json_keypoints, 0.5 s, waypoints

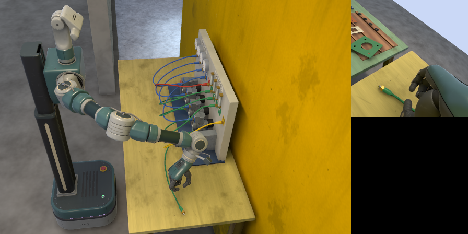R 515 -552 84, 10 -21 -97, -93 -37 -1, 7, tips 18 31 106, 18 63 108, 7 43 74, -10 40 66, -21 39 60. Base. Camera 310 -1386 1295, 14 72 -68, 99 -15 5
{"arm": {"points": [503.6, -527.3, 200.5, 528.0, -547.4, 83.9, 502.5, -557.5, 83.5], "thumb": [17.7, 30.9, 106.3], "index": [18.0, 63.4, 108.3], "middle": [6.6, 43.3, 74.0], "ring": [-9.7, 39.7, 65.6], "little": [-21.4, 39.1, 59.6]}, "base": [0.0, 0.0, 0.000]}

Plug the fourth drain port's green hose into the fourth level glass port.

{"arm": {"points": [496.6, -552.9, 174.3, 517.5, -576.9, 57.7, 490.9, -584.4, 57.8], "thumb": [18.1, 31.0, 106.4], "index": [17.7, 62.7, 108.2], "middle": [6.6, 43.3, 74.1], "ring": [-9.8, 39.9, 65.3], "little": [-21.0, 39.1, 59.4]}, "base": [0.1, 0.0, 0.000]}
